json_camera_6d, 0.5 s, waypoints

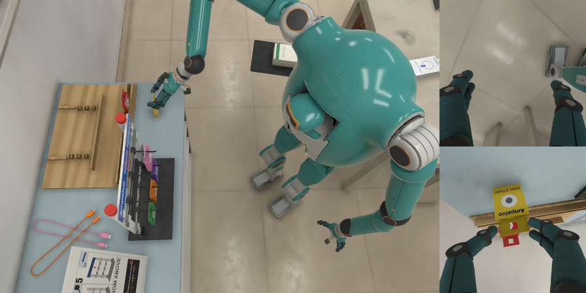R -253 -188 1205, -71 39 58, 5 85 -52, 52, tips 0 -35 146, 12 34 147, -12 36 147. L 532 432 1533, -3 40 92, -55 -77 32, 126, tips 0 75 145, 12 -74 147, -12 -74 147. Base. Camera 1916, 3 -40 -92
{"right": {"position": [-0.253, -0.188, 1.205], "rotation": [0.698, 0.341, 0.630, 0.050, 0.854, -0.517], "gripper": 0.052, "thumb": [0.000, -0.035, 0.146], "index": [0.012, 0.034, 0.147], "middle": [-0.012, 0.036, 0.147]}, "left": {"position": [0.532, 0.432, 1.533], "rotation": [-0.836, 0.493, -0.241, -0.548, -0.774, 0.318], "gripper": 0.126, "thumb": [0.000, 0.075, 0.145], "index": [0.012, -0.074, 0.147], "middle": [-0.012, -0.074, 0.147]}, "base": [0.000, 0.000, 0.000]}

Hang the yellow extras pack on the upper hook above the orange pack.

{"right": {"position": [-0.254, -0.185, 1.204], "rotation": [0.692, 0.386, 0.610, -0.019, 0.854, -0.519], "gripper": 0.053, "thumb": [0.000, -0.035, 0.145], "index": [0.012, 0.036, 0.147], "middle": [-0.012, 0.036, 0.146]}, "left": {"position": [0.533, 0.432, 1.534], "rotation": [-0.836, 0.493, -0.241, -0.548, -0.774, 0.318], "gripper": 0.126, "thumb": [0.000, 0.075, 0.145], "index": [0.012, -0.074, 0.147], "middle": [-0.012, -0.074, 0.147]}, "base": [0.000, 0.000, 0.000]}
